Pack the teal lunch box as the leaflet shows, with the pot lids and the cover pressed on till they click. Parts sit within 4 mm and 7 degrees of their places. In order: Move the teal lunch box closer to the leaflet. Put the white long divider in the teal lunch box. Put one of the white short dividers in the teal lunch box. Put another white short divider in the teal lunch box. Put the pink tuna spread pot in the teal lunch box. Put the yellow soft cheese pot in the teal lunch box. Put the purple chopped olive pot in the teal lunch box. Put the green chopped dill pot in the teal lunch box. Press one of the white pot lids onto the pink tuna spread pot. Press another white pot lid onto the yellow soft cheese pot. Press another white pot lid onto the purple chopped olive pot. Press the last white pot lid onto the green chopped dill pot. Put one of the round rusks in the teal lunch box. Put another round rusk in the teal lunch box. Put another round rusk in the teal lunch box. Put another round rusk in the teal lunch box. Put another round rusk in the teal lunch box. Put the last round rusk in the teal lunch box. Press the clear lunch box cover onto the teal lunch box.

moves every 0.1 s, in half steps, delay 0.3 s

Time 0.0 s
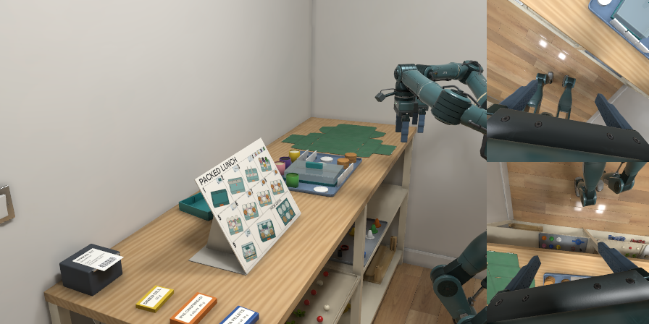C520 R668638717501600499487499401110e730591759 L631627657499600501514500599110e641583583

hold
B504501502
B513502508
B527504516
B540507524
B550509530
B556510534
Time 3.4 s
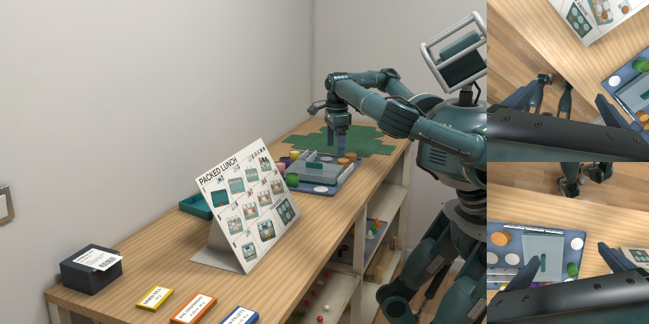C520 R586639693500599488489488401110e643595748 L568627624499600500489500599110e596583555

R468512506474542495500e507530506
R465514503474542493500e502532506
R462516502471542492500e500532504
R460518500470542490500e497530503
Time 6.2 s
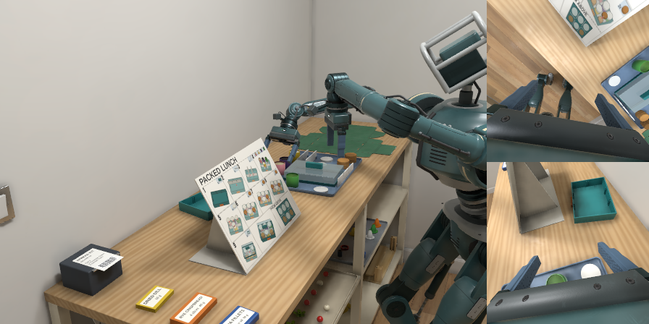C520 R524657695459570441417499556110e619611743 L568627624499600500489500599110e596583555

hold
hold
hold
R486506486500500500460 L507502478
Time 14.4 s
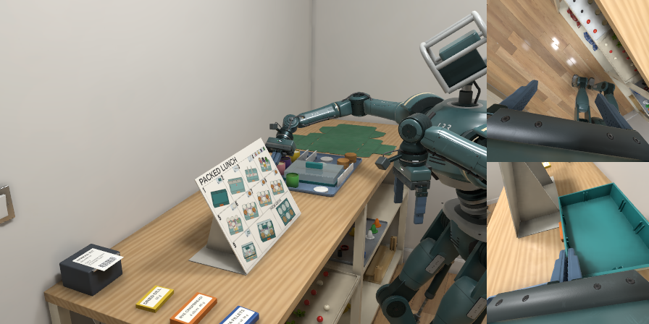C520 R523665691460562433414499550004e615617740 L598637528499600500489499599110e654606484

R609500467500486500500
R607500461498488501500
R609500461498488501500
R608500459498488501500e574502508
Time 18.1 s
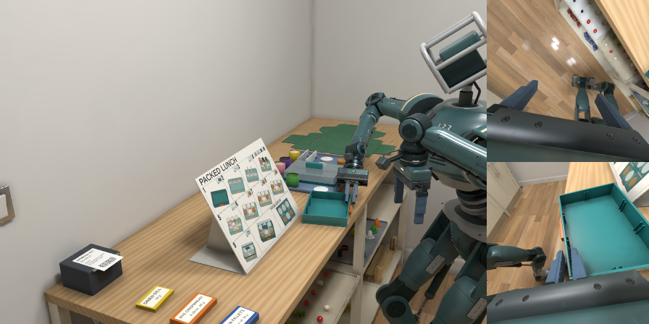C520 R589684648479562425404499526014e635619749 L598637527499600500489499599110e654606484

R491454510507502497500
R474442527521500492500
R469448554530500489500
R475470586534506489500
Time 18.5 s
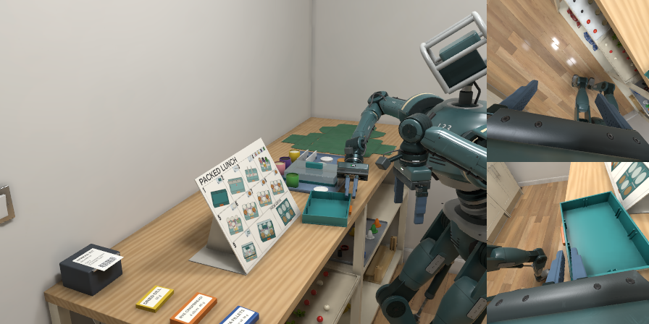C520 R589677649478563425404499527014e638618750 L598637527499600500489499599110e654606484

R485486606536510488500
R492492614536512488500
R505494614534512489500
R518496615536512487500e548506503 Le499500498
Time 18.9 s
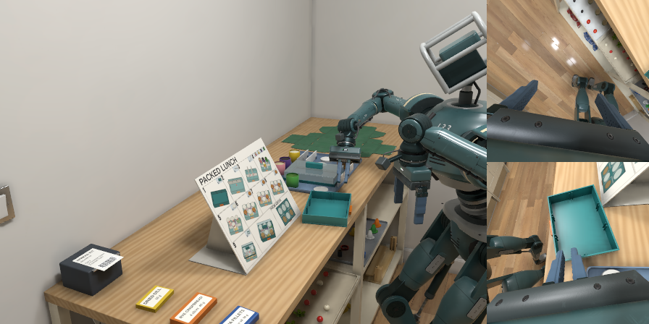C520 R584669663482579442404500529014e641616750 L598637527499600500489499599110e654606484

R530496613536512487500
R540494611535512485500
R548496608535512485500
R550496609535512485500
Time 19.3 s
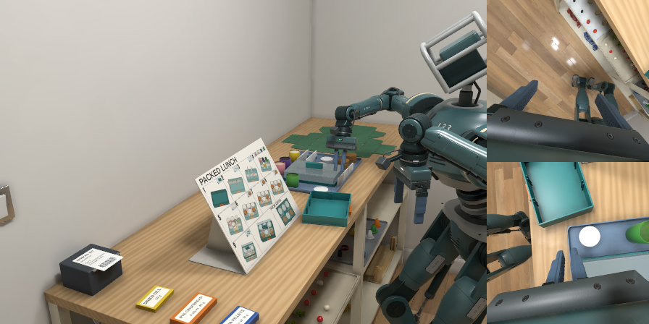C520 R586667687486593465407500537014e651615752 L598636527499600501489499599110e654607484

R545496601532512483500
R535496581527510486500
R524498551518506491500
R511500524
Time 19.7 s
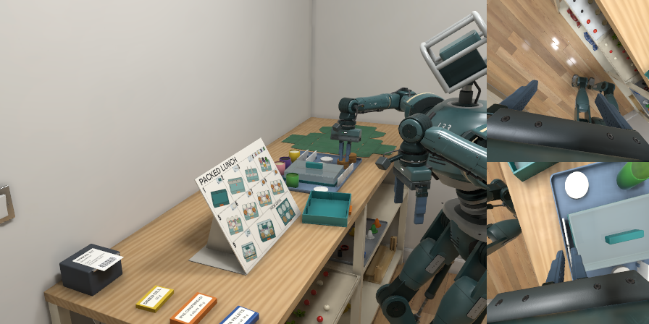C520 R594666707493599487410500543014e663616751 L598637527499600500489499599110e654607484

hold
hold
hold
hold
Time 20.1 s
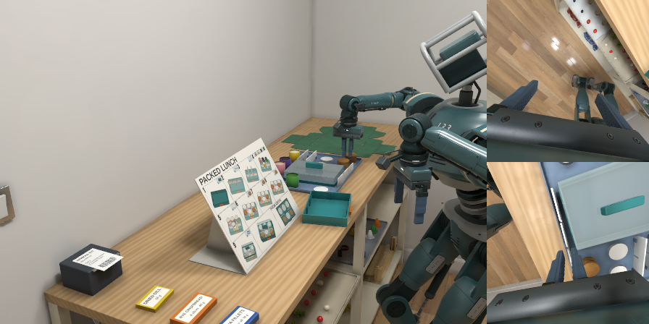C520 R600665719500600500412500548014e667616751 L598637527499600500489499599110e654607484

hold
R499502498
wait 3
R499510496
R498522490e491504499
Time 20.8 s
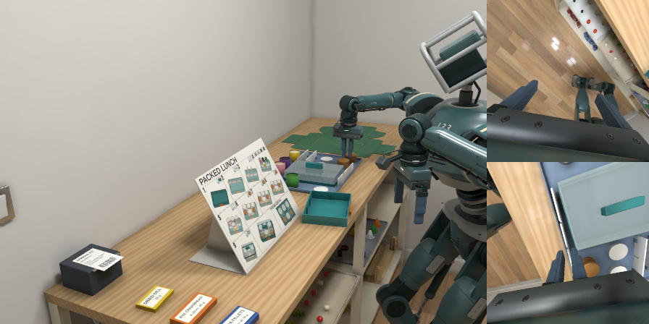C520 R599666719500600500412500548014e667616751 L598637527499600500489499599110e654607484

R498532484e487502501
R495538482500498500500e487502501
R498548490
R499554496
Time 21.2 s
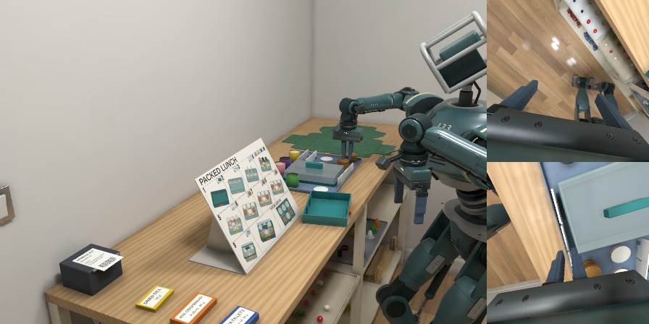C520 R599669717500600500412500548014e666616751 L598637527499600500489500599110e654607484

R500548500
R500534500
R500518500
hold
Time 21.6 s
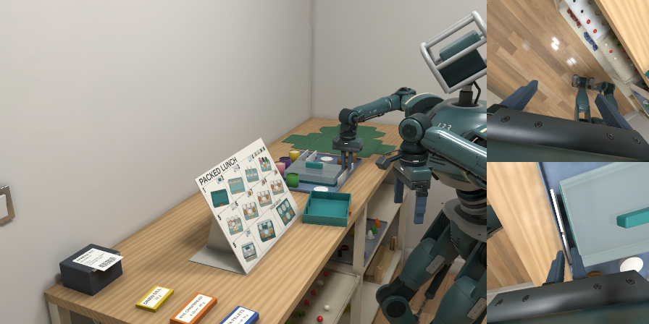C520 R599679715500600500412500547014e664616751 L598637527499600500489499599110e654607484

hold
R502498499500500500486
hold
R500500500
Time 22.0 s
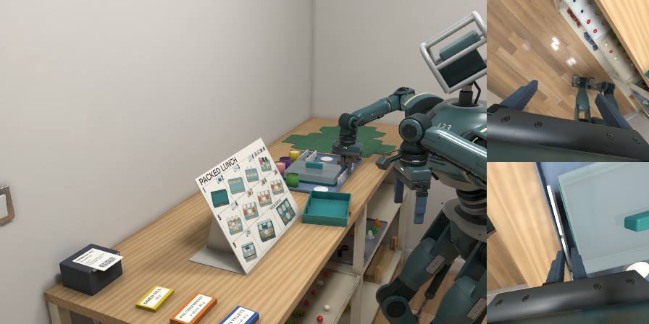C520 R599683716500600500412500547014e663615751 L598637527499600500489499599110e654607484

hold
hold
hold
R500476500
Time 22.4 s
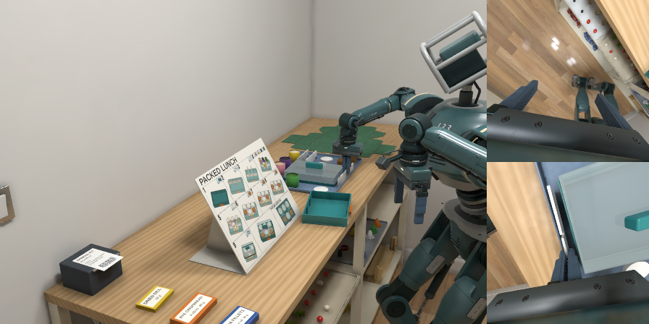C520 R599682715500600500412500547003e663615751 L598637527499600500489499599110e654607484

R500448500
R500420500
R498408494
R487422466499498498500
R473450435499494498500
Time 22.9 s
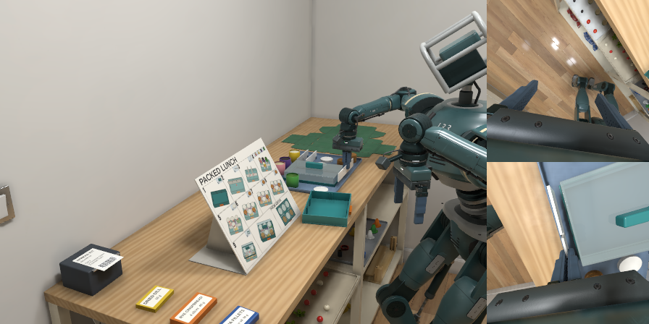C520 R599675715500600500412500547003e664615751 L598637527499600500489499599110e654607484

R465476413502492499500
R460492402502492499500
R461500397500492500500
R459500398500492500500e378488467
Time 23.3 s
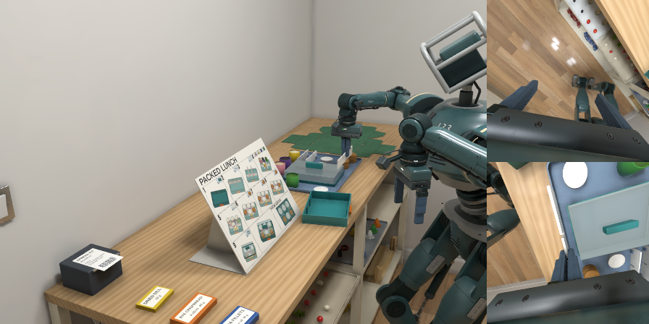C520 R595661706500600500410500545003e656615752 L598637527499600500489500599110e654607484

R459500398500492500500e379484456
R461500397500490500500e383486446
R461502397500490500500e391490439
R461500397500492500500e398490430
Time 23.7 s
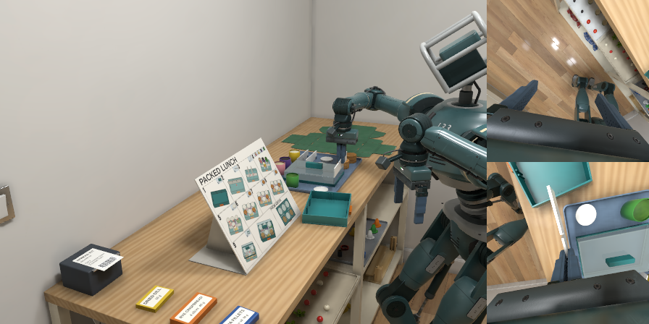C520 R588660688501600502408500540003e630613748 L598636527499600500489500599110e654607484

R462500399500492500500e409488423
R462500399501492502500e417492416
R462504401501490502500e426498413
R464512407500490500500e439504418
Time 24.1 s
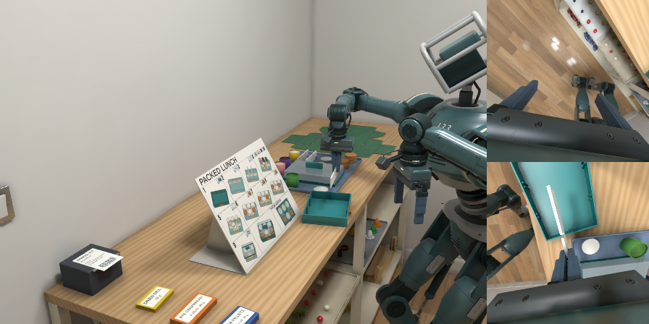C520 R578661663502600503406501533003e605610734 L598637527499600500489500599110e654607484

R475530439e463510443
R487542471 Le501494502
R495530493
hold
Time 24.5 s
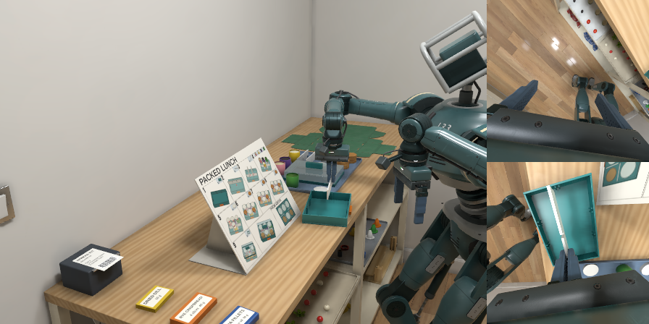C520 R571662645502600504404500527003e589609715 L598636527499600500489500599110e654606484

hold
hold
hold
hold
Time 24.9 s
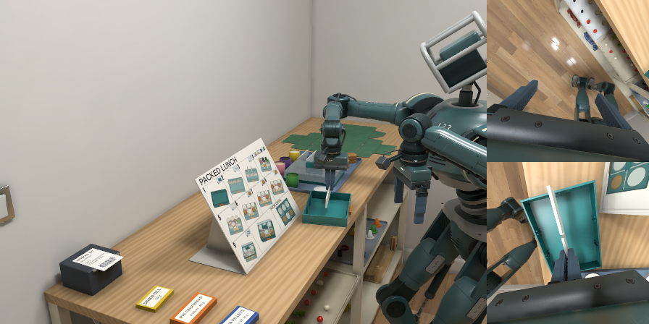C520 R570668641501600504404500527003e587611711 L598637527499600500489500599110e654606484

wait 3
R497518503
R496536506498498501500
R498528505
R501512502
R499508498
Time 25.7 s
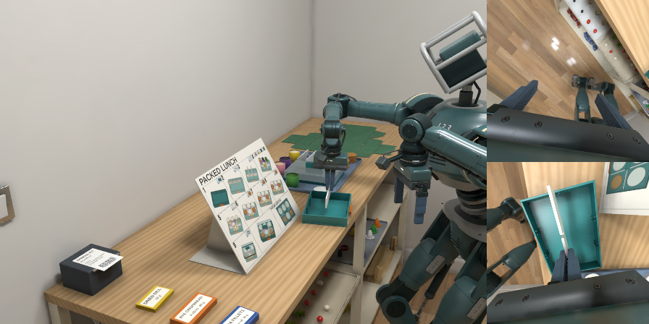C520 R570668641501600504404500527003e587612712 L598637527499600500489499599110e654606484

R499514498
R500512500
R500508500
R499506498498500501500
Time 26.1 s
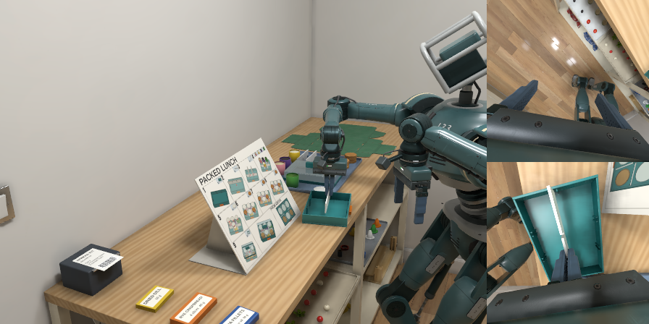C520 R569673642501600503403500526003e587614712 L598637527499600500489499599110e654606484

R499506496
R499504498496500501500
R499506498494500502500
R500508500
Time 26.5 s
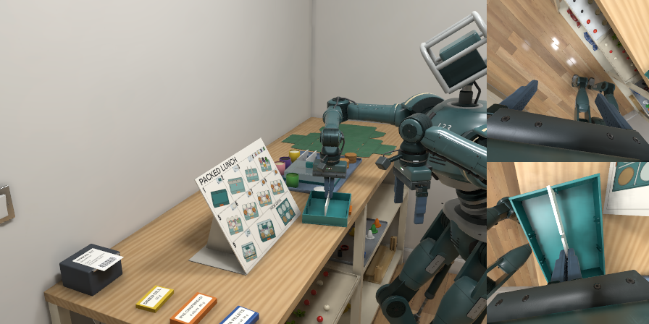C520 R569675642501600502403500526003e587615712 L598637527499600500489499599110e654606484

R500510500
R498510501
R496512501
R498512501
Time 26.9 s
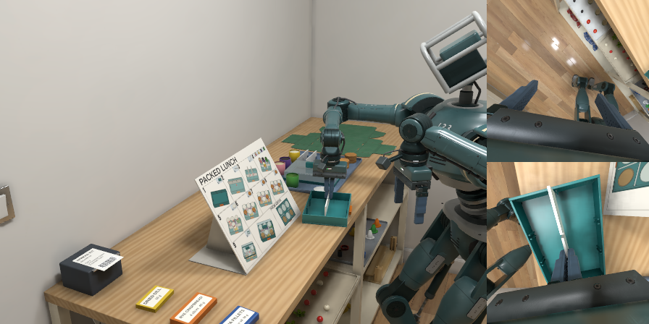C520 R569676641500600502403500526003e587615713 L598637527499600500489499599110e654606484

R500512500
R502512499
R504512499
R502516499496500500500
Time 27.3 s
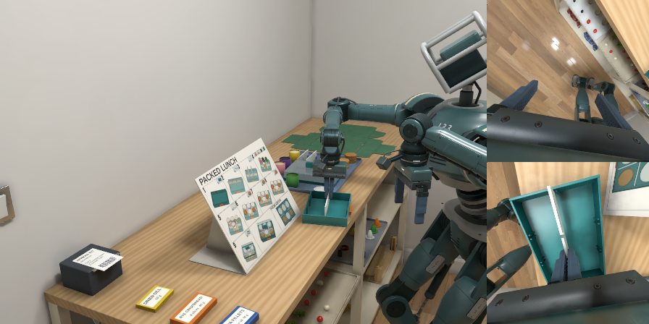C520 R569676641500600502403500526003e587615713 L598637527499600500489499599110e654606484

R500518500
hold
hold
R500508500
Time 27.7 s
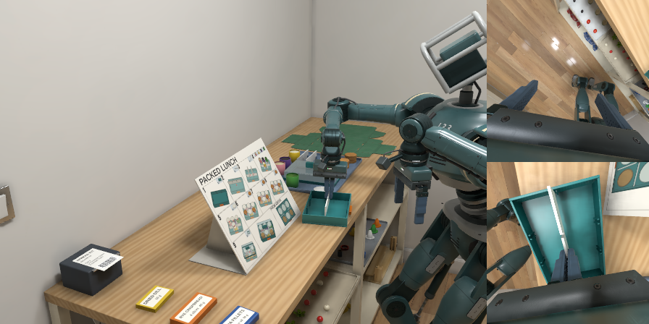C520 R569676641499600501403499526003e587615713 L598637527499600500489499599110e654606484

R501498502
R500492500
R500488500
R501484502502500499500
R501484502506500498500
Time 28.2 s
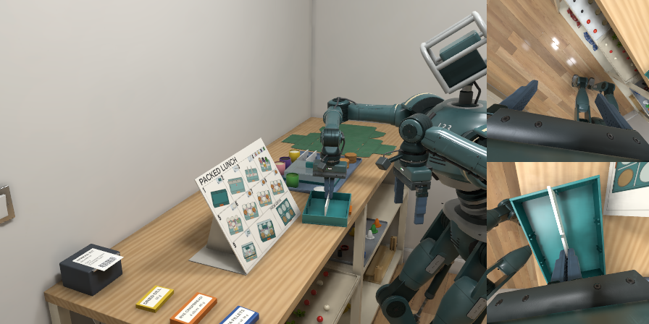C520 R569675642500600501403500526003e588615713 L598637527499600500489499599110e654606484

R501490502506500498500
hold
hold
hold
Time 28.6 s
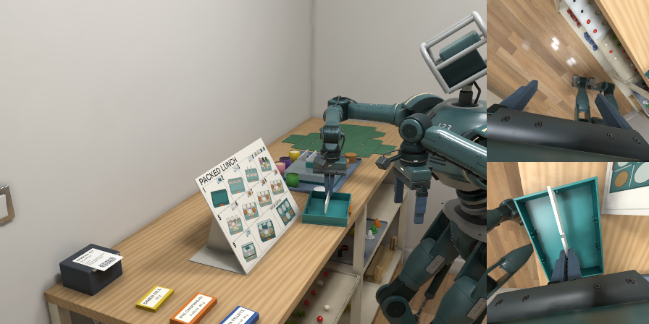C520 R569673642500600501403500526003e588614713 L598636527499600500489499599110e654606484

hold
R499500498
hold
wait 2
R499510498
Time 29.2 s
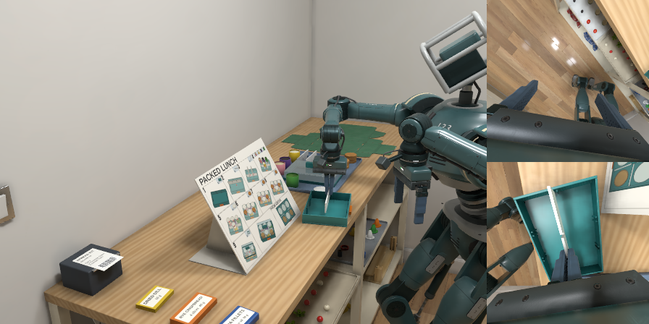C520 R569672642501600503403500526003e587614713 L598637527499600500489499599110e654606484

R501516497
R502516499
R500510500
R499506498498500501500
R499504496
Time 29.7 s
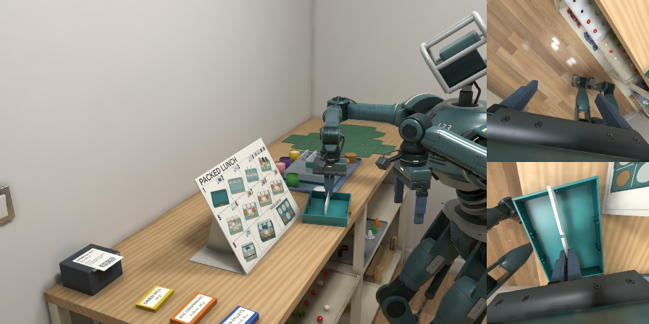C520 R569673642501600503403500526003e587615712 L598637527499600500489499599110e654606484

R499504498496500501500
R500506500496500501500
R501506502
R501506502
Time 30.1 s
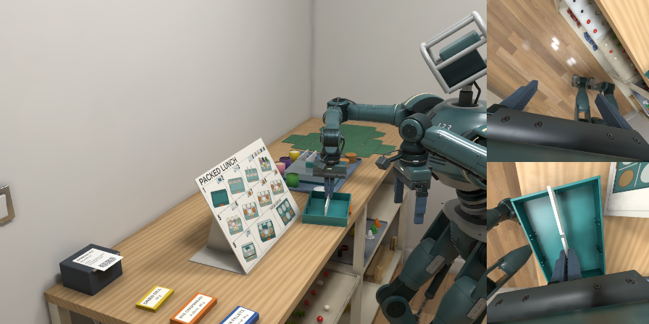C520 R569675641501600502403500526003e587615712 L598637527499600500489499599110e654606484

R499506503
R497506503
R499506503
R503506501502502499500
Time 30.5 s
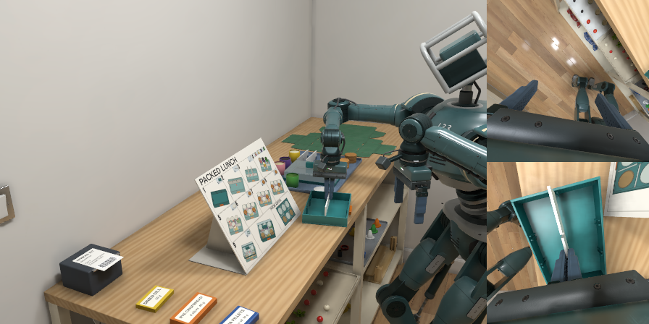C520 R569676641500600499403500526003e588616714 L598636527499600500489499599110e654606484

R504504500
R504504500
R503508501
R501510502
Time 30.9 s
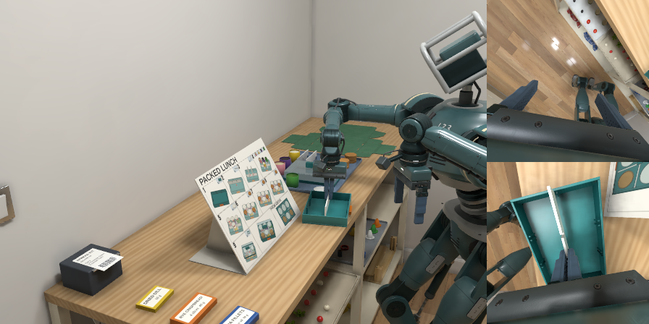C520 R569676641499600498403500526003e588616714 L598637527499600500489499599110e654606484

hold
hold
hold
R501500502
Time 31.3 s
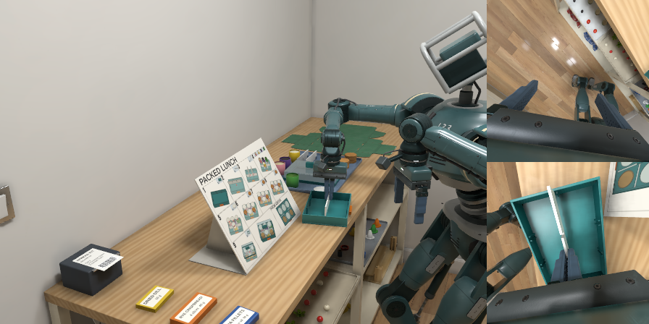C520 R569677641499600498404500526003e588617714 L598636527499600500489499599110e654606484

R501494502
R501490502
R500488500
R501482502504500499500
R501480502508500499500
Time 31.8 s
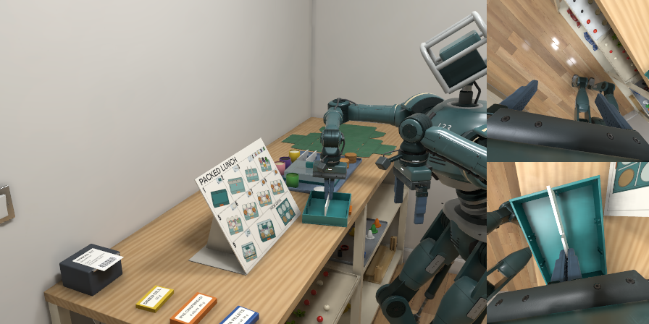C520 R569677641500600498404500526003e588616714 L598637527499600500489499599110e654606484

R500486500
hold
hold
hold
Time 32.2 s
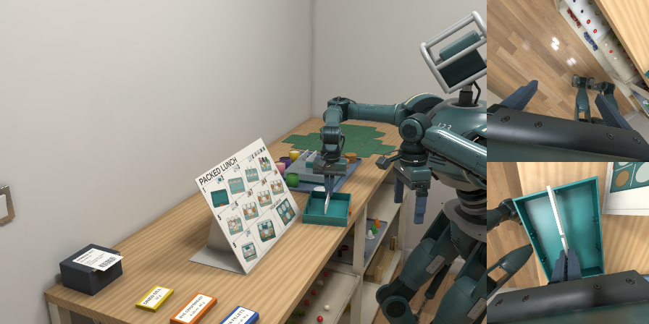C520 R569673642500600502404500526003e587614713 L598636527499600500489499599110e654606484

R500506500
R501514502
R501514502
R500510500
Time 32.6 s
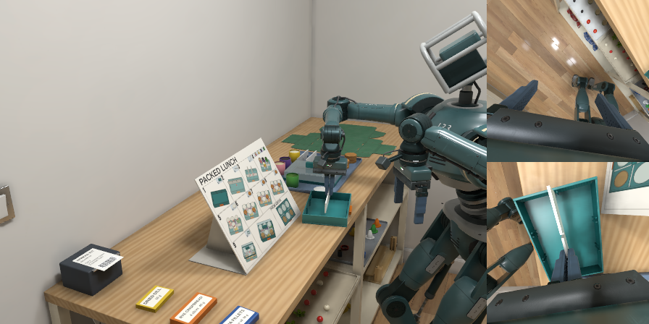C520 R569672642500600503404500526003e587614712 L598637527499600500489499599110e654606484

R499506496498500501500
R498504494496500501500
R499504496496500501500
R500504500496500500500
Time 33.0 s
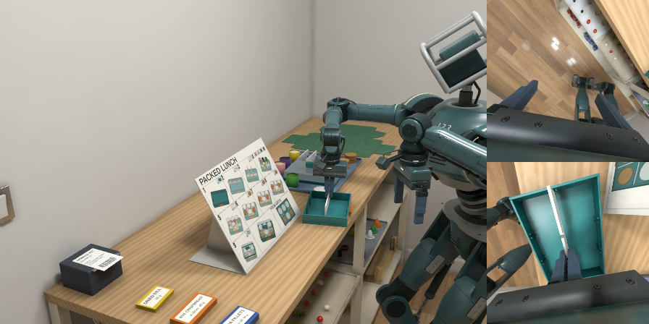C520 R569675642501600503404500526003e587615712 L598637527499600500489499599110e654606484

R501506502
R501506502498500501500
R499506503
R496504501
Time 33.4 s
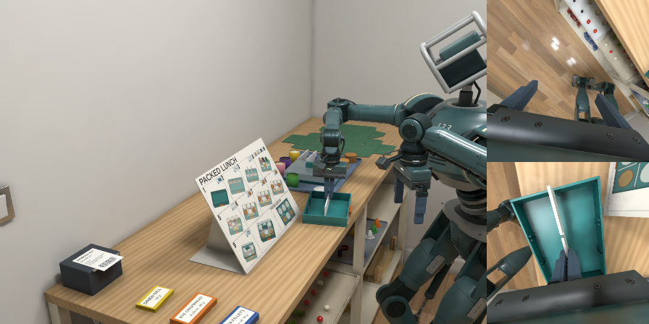C520 R569676641500600500404500526003e588616713 L598637527499600500489499599110e654606484

R498506501
R502504499
R506500500
R506500500
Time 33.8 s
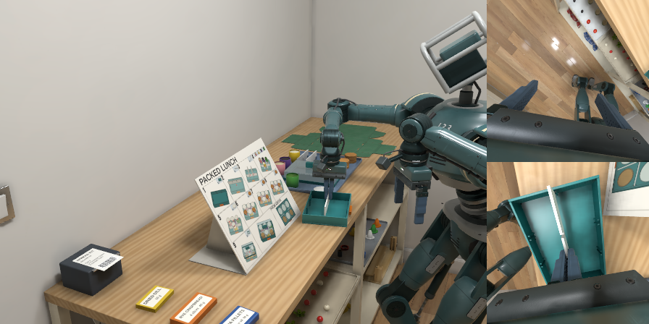C520 R569676641500600500404500527003e588616713 L598637527499600500489499599110e654606484

R502504499
R498506501
hold
hold
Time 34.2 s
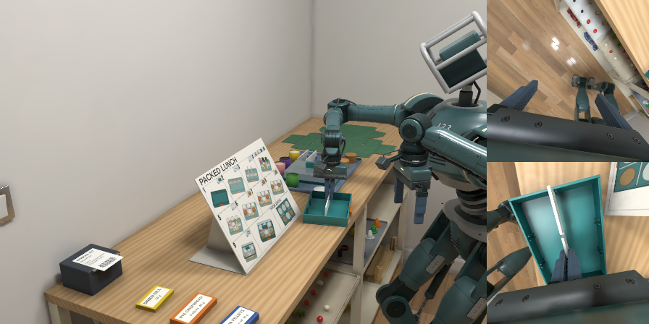C520 R569677641499600500404500527003e588617714 L598637527499600500489499599110e654606484

hold
R500510500500500500508
R502518499
R499520498
R497518499
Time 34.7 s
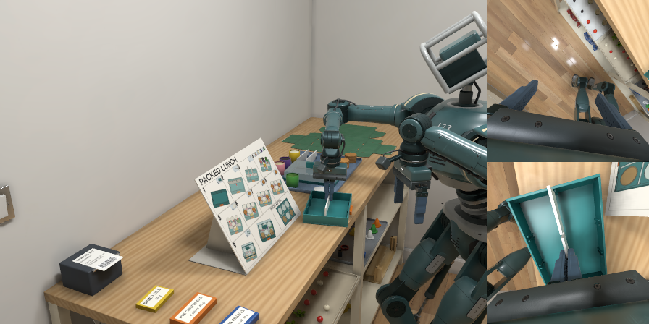C520 R569678641500600500404500526003e588617714 L598637527499600500489499599110e654606484

R497516499
R497510499
R498504501
hold
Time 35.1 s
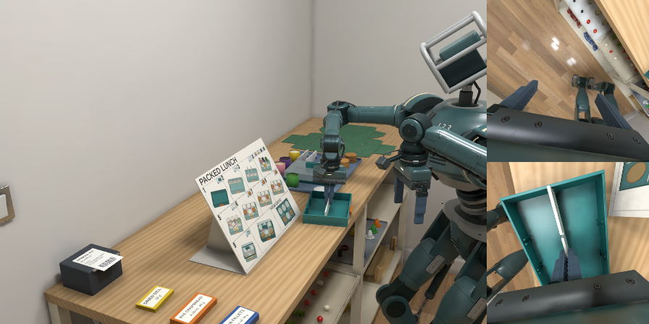C520 R569681641500600500404500527003e588619713 L598637527499600500489499599110e654606484

R500504500
hold
R500504500500500500511
hold
hold
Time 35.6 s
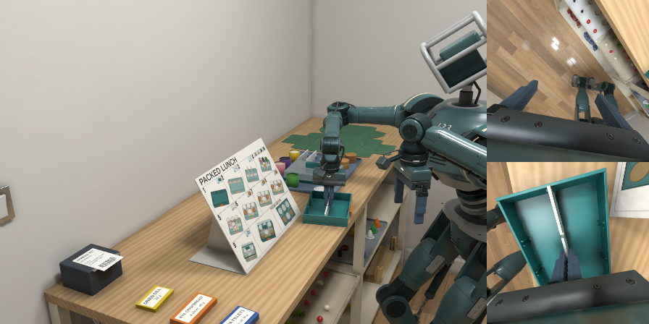C520 R569683641500600500404500527003e588620713 L598637527499600500489499599110e654606484

hold
R500496500
R500480500
R499460503
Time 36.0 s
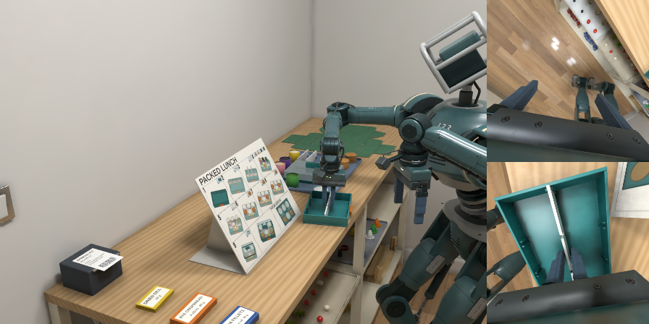C520 R569683641500600500404500527014e588620713 L598637527499600500489499599110e654606484

R498434507
R497422520
R493442554500504500500
R490474587500506500500
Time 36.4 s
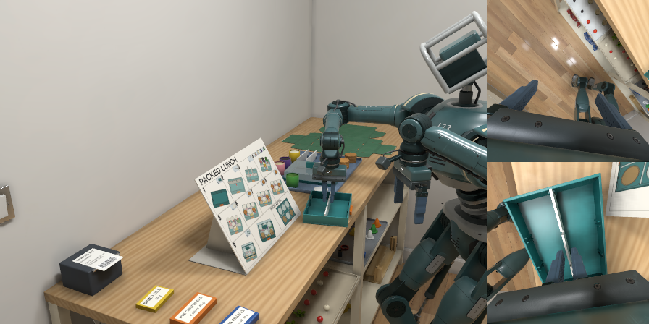C520 R569677641500600500404500526014e588618714 L598637527499600500489499599110e654606484

R489494607e560496573
R489500607500504500500e564496568
R489502607502506499500
R489500607502506499500
